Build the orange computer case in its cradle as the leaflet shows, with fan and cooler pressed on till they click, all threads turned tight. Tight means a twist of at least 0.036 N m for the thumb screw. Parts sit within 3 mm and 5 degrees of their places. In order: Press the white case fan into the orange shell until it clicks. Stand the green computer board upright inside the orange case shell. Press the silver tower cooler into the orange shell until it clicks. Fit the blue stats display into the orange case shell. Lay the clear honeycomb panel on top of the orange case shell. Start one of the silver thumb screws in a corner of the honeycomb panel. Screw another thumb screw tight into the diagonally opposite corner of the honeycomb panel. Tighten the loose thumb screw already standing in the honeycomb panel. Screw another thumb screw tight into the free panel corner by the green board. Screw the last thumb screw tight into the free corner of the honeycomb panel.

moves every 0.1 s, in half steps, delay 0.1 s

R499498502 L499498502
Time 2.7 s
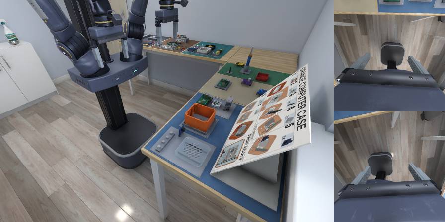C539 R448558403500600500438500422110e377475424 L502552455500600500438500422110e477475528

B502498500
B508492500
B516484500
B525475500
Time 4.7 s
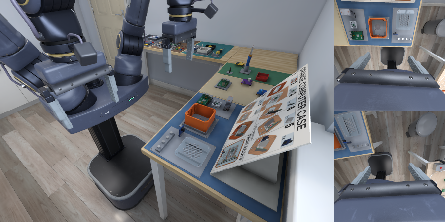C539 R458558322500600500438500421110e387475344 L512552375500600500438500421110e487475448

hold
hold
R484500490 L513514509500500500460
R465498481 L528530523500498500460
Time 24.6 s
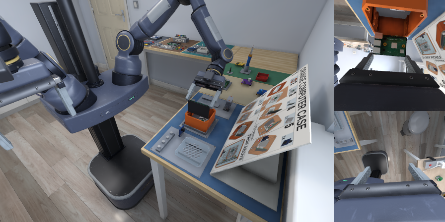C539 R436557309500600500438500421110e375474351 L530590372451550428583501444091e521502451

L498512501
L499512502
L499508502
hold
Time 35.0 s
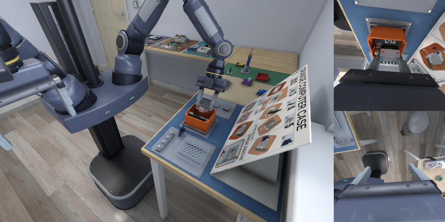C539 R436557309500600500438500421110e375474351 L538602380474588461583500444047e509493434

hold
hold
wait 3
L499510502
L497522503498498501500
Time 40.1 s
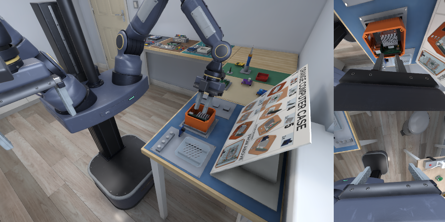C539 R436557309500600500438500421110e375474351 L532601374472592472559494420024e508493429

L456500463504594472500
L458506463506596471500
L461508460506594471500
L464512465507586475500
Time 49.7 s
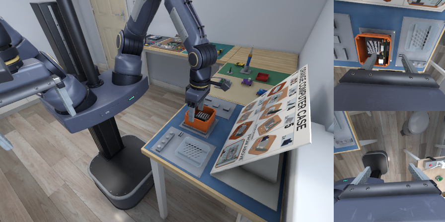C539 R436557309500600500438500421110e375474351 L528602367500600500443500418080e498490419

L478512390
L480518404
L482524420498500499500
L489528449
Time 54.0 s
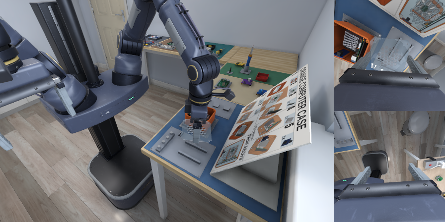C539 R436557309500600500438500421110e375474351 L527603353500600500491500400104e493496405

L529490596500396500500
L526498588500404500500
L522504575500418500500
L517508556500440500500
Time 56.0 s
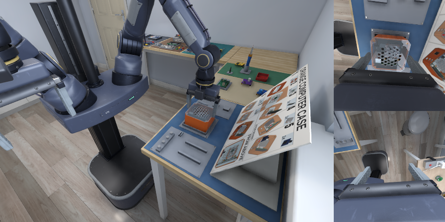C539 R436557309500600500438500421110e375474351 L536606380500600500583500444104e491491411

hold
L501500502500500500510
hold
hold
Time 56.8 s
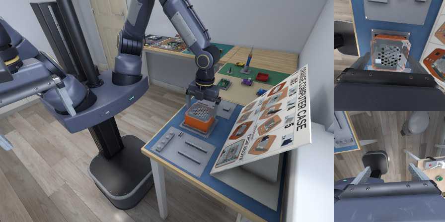C539 R436557309500600500438500421110e375474351 L536607380500600500583500444110e492491411

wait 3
L501486502
L498476499500500500460
L483474491500500500460
L463482482500500500460
L440494468
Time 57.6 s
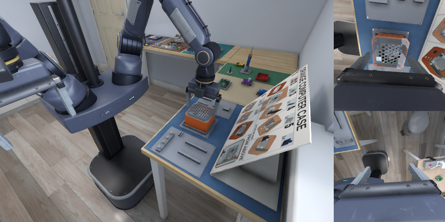C539 R436557309500600500438500421110e375474351 L535603379500600500583500444110e490489412

L422506456
L409516448500500500460
L409520448500500500460
L415522452500500500460
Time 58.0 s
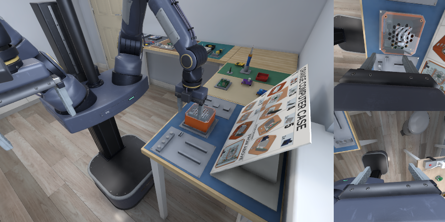C539 R436557309500600500438500421110e375474351 L520604371500600500583500444070e481488407

L427522459498500501460
L450520473498500501460
L468518484500500500468
L486510494
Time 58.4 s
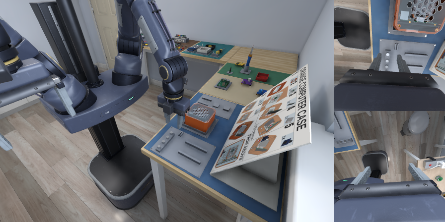C539 R436557309500600500438500421110e375474351 L505609362500600500583500444037e473490401

hold
hold
hold
hold
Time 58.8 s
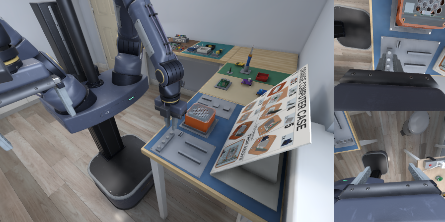C539 R436557309500600500438500421110e375474351 L504610361500600500583500444020e472491400

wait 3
L499508502
L499518502
L499528502
L500530500
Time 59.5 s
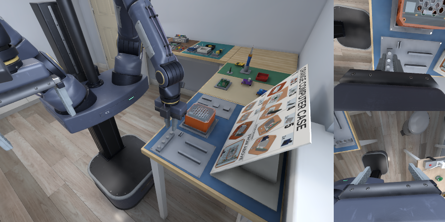C539 R436557309500600500438500421110e375474351 L504612361500600500583500444020e472492399

L500530500
L501526502
L499516502
hold
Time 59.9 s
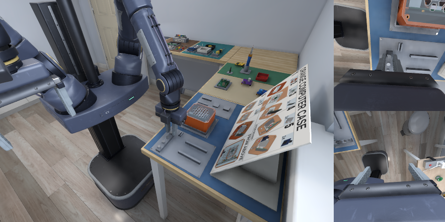C539 R436557309500600500438500421110e375474351 L504618361500600500583500444020e474496395

hold
L501498502498500501488
hold
hold
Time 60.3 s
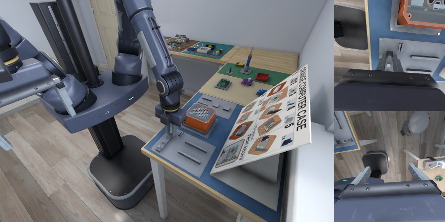C539 R436557309500600500438500421110e375474351 L504619361500600500583500444020e474496395

hold
hold
hold
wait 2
L499486502500500500490
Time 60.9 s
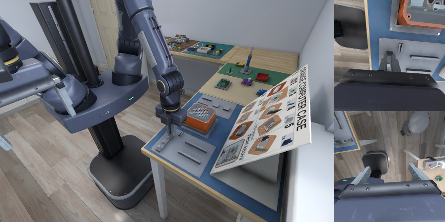C539 R436557309500600500438500421110e375474351 L504619361500600500583500444011e475496395

L501474504500496500500
L510456514500472500500
L522446525500442500500
L533446534500414500500
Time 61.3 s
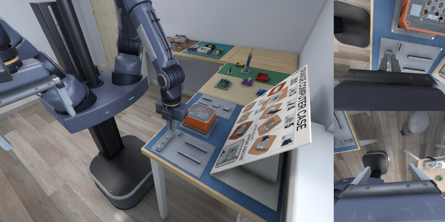C539 R436557309500600500438500421110e375474351 L505613362500600500589500455011e473493398

L541454540500398500500
L545460545500388500500
L543466546500386500500
L540476542500396500500
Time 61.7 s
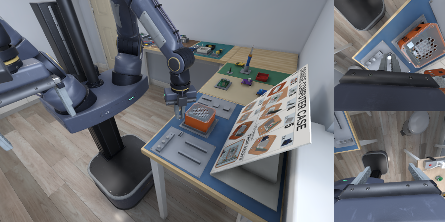C539 R436557309500600500438500421110e375474351 L513603370500600500597500526011e468489401

L536484537500406500500
L528494529500428500500
L516504518502454499500e494516481
L509506510502478499500e495514483
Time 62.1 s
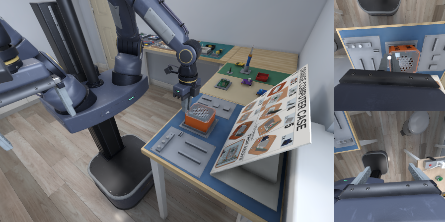C539 R436557309500600500438500421110e375474351 L520601376500600499565500576011e466490399

L503502503500494500500e497508490
hold
hold
hold
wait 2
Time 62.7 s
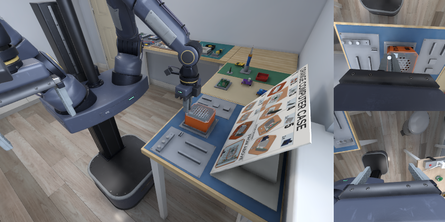C539 R436557309500600500438500421110e375474351 L521602377500600500560500580011e465491397

L501502504
L501506504e497510489
L501508502e493514483
L498508501e493514483
L499506502
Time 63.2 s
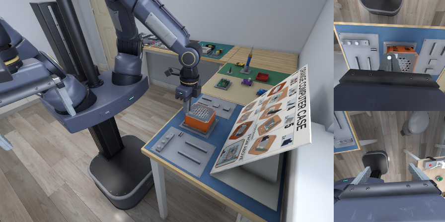C539 R436557309500600500438500421110e375474351 L521603377500600500560500580011e464493396

L501506502
L501506502
L499506502
L499504502
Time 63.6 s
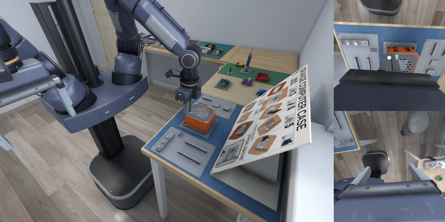C539 R436557309500600500438500421110e375474351 L521604377500600500560500580011e464494394

hold
hold
L499504502500516500500
L499504502500540500500
L499504502500576500500
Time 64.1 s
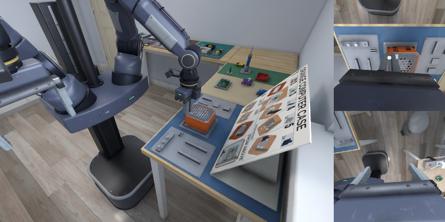C539 R436557309500600500438500421110e375474351 L521604377500600500566500575011e465494395

L499504502500606500500
L499504502500622500500
L499504504500626500500
L499504504500624500500
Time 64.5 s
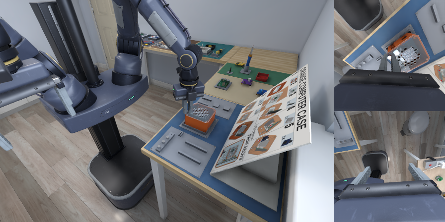C539 R436557309500600500438500421110e375474351 L521604377500600500599500512011e471490400

L499504504500626500500
L499504504500624500500
L499504504500626500500
L499504504500626500500
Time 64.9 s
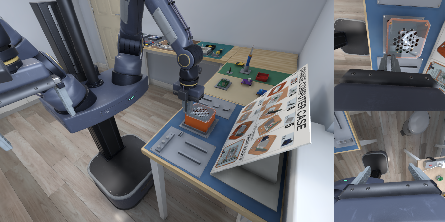C539 R436557309500600500438500421110e375474351 L521604377500600500573500431011e479487408

L501504504500624500500
L501504504500624500500
L501504504500628500500
L501504504500626500500
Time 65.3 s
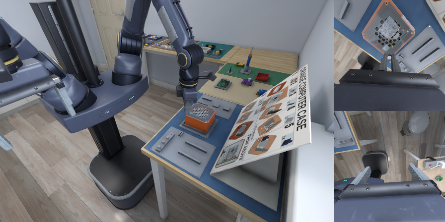C539 R436557309500600500438500421110e375474351 L521604377500600500495500400011e488486415

L501504504500626500500
L501504504500624500500
L501504502499626498500
L501504502499624498500
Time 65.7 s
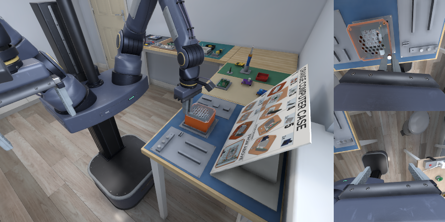C539 R436557309500600500438500421110e375474351 L521604377500600500420500441011e495486422

L501504502500626500500
L501504502500626500500
L501504502500626500500
L501504502500626500500
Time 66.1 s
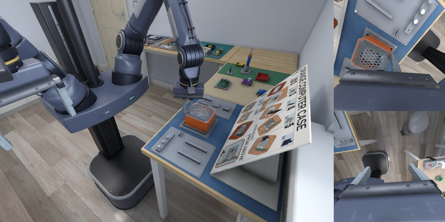C539 R436557309500600500438500421110e375474351 L521604377500600500403500524011e502489428

L501504502500626500500
L501504502500626500500
L501504502500628500500
L501504502500626500500
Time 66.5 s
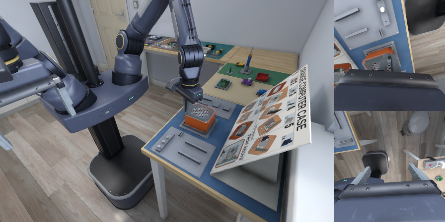C539 R436557309500600500438500421110e375474351 L521604377500600500456500590011e509492433

L499504502498626501500
L499504502498624501500
L499504502500624500500
L499504502500612500500
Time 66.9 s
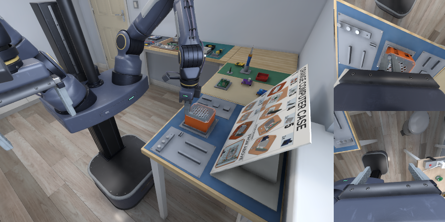C539 R436557309500600500438500421110e375474351 L521604377500600500541500591011e514496437

L499504502500590500510
L499504502500554500508
L499504502500524500500
hold
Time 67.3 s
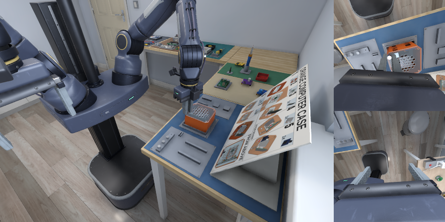C539 R436557309500600500438500421110e375474351 L521605377500600500581500558020e518499440

hold
hold
hold
hold
L501484502
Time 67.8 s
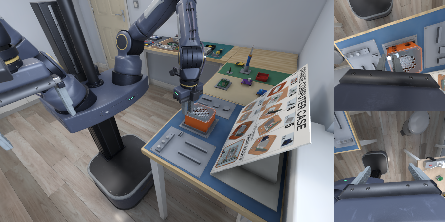C539 R436557309500600500438500421110e375474351 L521605377500600500582500557019e518500440

L498472501500496500500
L493470496500474500500
L486480489500446500500
L482488482500420500500
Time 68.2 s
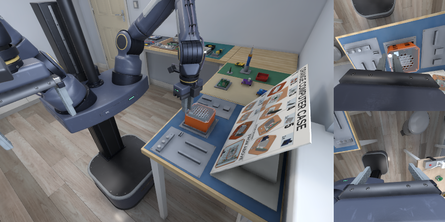C539 R436557309500600500438500421110e375474351 L520601376500600500575500566019e517498441

L479496479500400500500
L477500478500392500500
L475502478500388500500
L474504476500386500500
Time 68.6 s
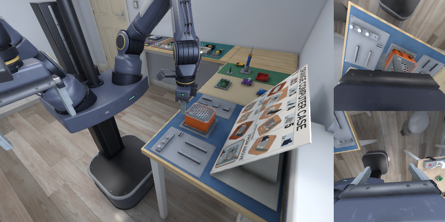C539 R436557309500600500438500421110e375474351 L516600372499600500515500599019e512494435

L474506476500384500500
L474508476500384500500
L474508476500384500500
L476508476500386500500
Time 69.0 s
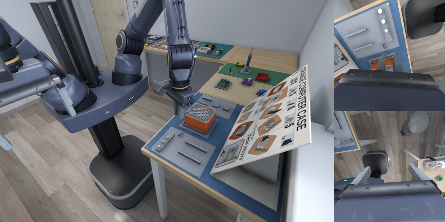C539 R436557309500600500438500421110e375474351 L511602367500600500438500578019e505491427

L477510478500386500500
L474512476500384500500
L475512478500388500500
L477512478500388500500
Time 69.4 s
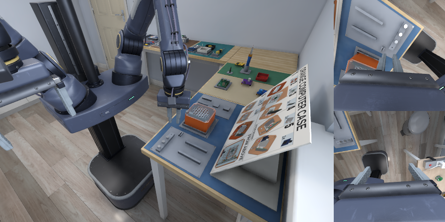C539 R436557309500600500438500421110e375474351 L506604361500600500400500509019e497490418

L477514478500388500500
L477516480500394500500
L480516481500406500500
L486516488500430500500
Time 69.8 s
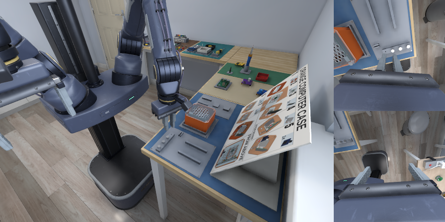C539 R436557309500600500438500421110e375474351 L501607357500600500422500437019e488490408

L489514493498454501500
L495510497498476501500
L498502501500492500500
hold
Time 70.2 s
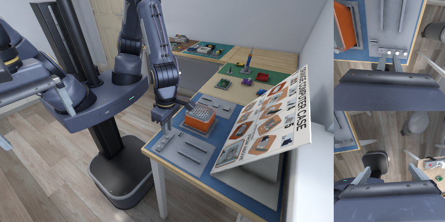C539 R436557309500600500438500421110e375474351 L500610355500600500444500417019e484492404

L499498502
hold
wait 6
L499510502
L499520504
